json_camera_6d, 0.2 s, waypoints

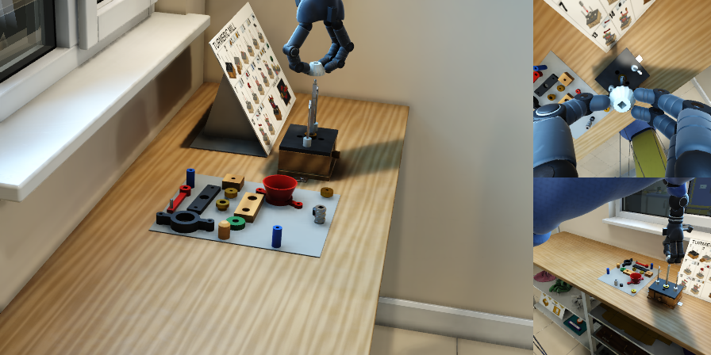R 109 -239 1903, -6 90 42, 85 -18 50, 32, tips 0 -29 159, 15 26 161, -15 25 160. Base. Camera 814, 6 -90 -42
{"arm": {"position": [0.109, -0.239, 1.903], "rotation": [-0.530, -0.387, 0.755, 0.846, -0.182, 0.501], "gripper": 0.032, "thumb": [0.000, -0.029, 0.159], "index": [0.015, 0.026, 0.161], "middle": [-0.015, 0.025, 0.160]}, "base": [0.000, 0.000, 0.000]}

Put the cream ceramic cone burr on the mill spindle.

{"arm": {"position": [0.109, -0.233, 1.906], "rotation": [-0.537, -0.384, 0.751, 0.842, -0.189, 0.506], "gripper": 0.017, "thumb": [0.000, -0.022, 0.157], "index": [0.015, 0.019, 0.158], "middle": [-0.015, 0.020, 0.158]}, "base": [0.000, 0.000, 0.000]}
